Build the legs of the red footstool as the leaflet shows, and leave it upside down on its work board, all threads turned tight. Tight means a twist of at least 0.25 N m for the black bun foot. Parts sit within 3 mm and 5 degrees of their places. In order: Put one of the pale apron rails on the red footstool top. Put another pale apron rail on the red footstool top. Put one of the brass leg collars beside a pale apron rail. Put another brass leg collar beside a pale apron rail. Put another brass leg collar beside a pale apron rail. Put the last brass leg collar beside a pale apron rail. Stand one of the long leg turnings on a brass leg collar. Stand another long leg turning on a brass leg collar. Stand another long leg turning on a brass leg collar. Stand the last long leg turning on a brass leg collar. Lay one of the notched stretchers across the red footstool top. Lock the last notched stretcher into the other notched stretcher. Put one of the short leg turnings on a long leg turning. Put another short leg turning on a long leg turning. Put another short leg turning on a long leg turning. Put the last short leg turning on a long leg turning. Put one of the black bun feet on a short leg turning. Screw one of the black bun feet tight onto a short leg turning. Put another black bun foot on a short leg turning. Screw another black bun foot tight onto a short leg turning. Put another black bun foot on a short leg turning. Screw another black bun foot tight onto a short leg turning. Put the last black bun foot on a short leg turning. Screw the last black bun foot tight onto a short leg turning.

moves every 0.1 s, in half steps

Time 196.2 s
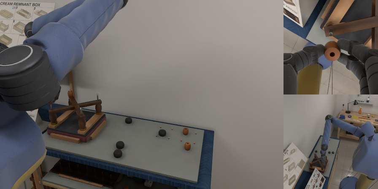C525 R375636534501600501598499521021t500478676i515521678m485522678e470507509

hold
hold
hold
R495498504
R494500508
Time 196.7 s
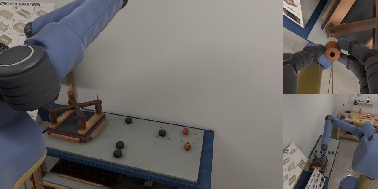C525 R374636535500600501598499521021t500478676i515521678m485522678e470507509

R495500510500500503500
R495500510
R497500508498500501500
R497500508498500501500
R495498510500500503500
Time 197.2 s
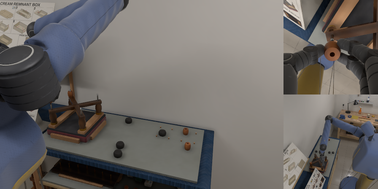C525 R374637538498600500598502521021t500478676i515521678m485522678e470509510

R495500510
R494500508
R494502508498500501500
R497504505
R498508501
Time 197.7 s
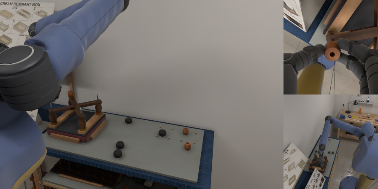C525 R373638541497600499598503521021t500478676i515521678m485522678e471510510

R497510500
R496510498
R497508497
R499508498
R499508498
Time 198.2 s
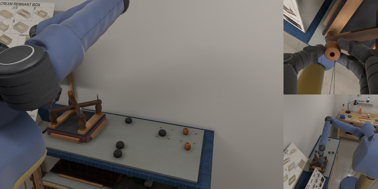C525 R373641541497600499598503521021t500478676i515521678m485522678e470512511

R497508500
R496504498
hold
hold
R496506498502500496500
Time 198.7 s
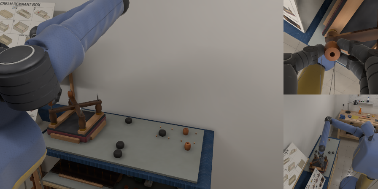C525 R373643541497600499598503521021t500478676i515521678m485522678e470513511

R495516497502500493500e471502509
R493524498502500493500e472508511
R494528500e487516509
R497524497
R497516497t500507498i500495499m500493498
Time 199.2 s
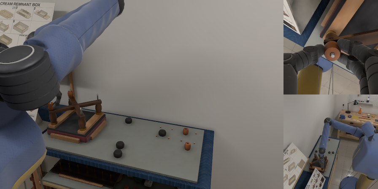C525 R373649541501600500598499521021t500478676i515521678m485522678e465515513

R497508497t500503499i500498499m500498499
R496502498t500499500i500501500m500501500
Rt500498500i500502500m500502500
R497498500t500497500i500503500m500503500
Rt500496500i500504500m500504500
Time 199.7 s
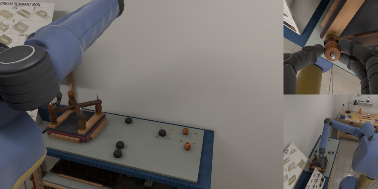C525 R373650541501600500598499521028t500475676i515524678m485525678e465516514

Rt500494500i500507500m500506500
Rt500495500i500505500m500504500
hold
R497494497
R499478498t500499500
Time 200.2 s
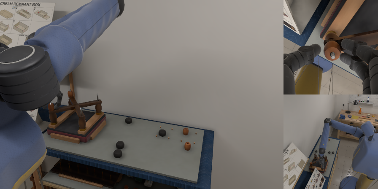C525 R373650540501600500598499521038t500469676i515530678m485530678e465516514

R504460499
R524442497500502500500
R551436498500504500500
R587464499500508500500
R608498499499510498500
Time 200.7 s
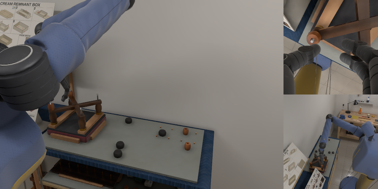C525 R388638540501600501599499516039t500469676i515530678m485530678e477508507

R616516500499512498500e593510461
R616522500500512500500e592512457
R613522500500510500500e593516454
R612520498500510500500e586514452
R614522497499510498500e581516450
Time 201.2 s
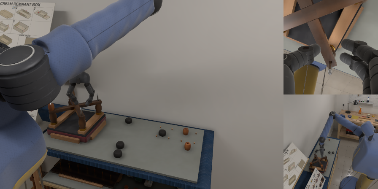C525 R421644541500600500600500506039t500469676i515530678m485530678e503511494

R613522500499510498500e580520449
R613522500502512499500e578522446
R613520500502512499500e575520443
R615522498500510500500e569522443
R613520499499510498500e563520445
